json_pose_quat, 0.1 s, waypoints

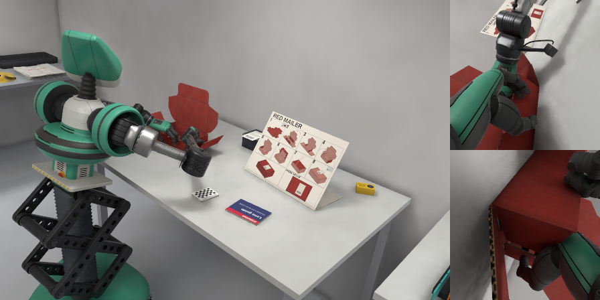R 639 -115 42, 89 -15 -44, 15 99 -5, 0, tips 17 34 108, 22 49 105, 6 45 62, -11 43 56, -22 42 51. L 487 -39 56, 34 -23 -91, -31 89 -34, 40, tips 15 -19 124, 24 -74 125, 6 -74 125, -10 -40 66, -22 -39 60. Base. Camera -775 -1327 858, 73 55 -42, 62 -78 6
{"right": {"position": [0.639, -0.115, 0.042], "rotation": [0.526, 0.049, 0.847, -0.059], "gripper": 0.000, "thumb": [0.017, 0.034, 0.108], "index": [0.022, 0.049, 0.105], "middle": [0.006, 0.045, 0.062], "ring": [-0.011, 0.043, 0.056], "little": [-0.022, 0.042, 0.051]}, "left": {"position": [0.487, -0.039, 0.056], "rotation": [0.151, -0.183, 0.960, -0.150], "gripper": 0.040, "thumb": [0.015, -0.019, 0.124], "index": [0.024, -0.074, 0.125], "middle": [0.006, -0.074, 0.125], "ring": [-0.010, -0.040, 0.066], "little": [-0.022, -0.039, 0.060]}, "base": [0.000, 0.000, 0.000]}

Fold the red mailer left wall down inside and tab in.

{"right": {"position": [0.639, -0.115, 0.040], "rotation": [0.528, 0.049, 0.846, -0.060], "thumb": [0.019, 0.042, 0.104], "index": [0.021, 0.045, 0.103], "middle": [0.006, 0.045, 0.063], "ring": [-0.010, 0.042, 0.056], "little": [-0.021, 0.041, 0.051]}, "left": {"position": [0.483, -0.038, 0.060], "rotation": [0.150, -0.184, 0.960, -0.149], "middle": [0.006, -0.075, 0.125], "little": [-0.021, -0.039, 0.060]}}
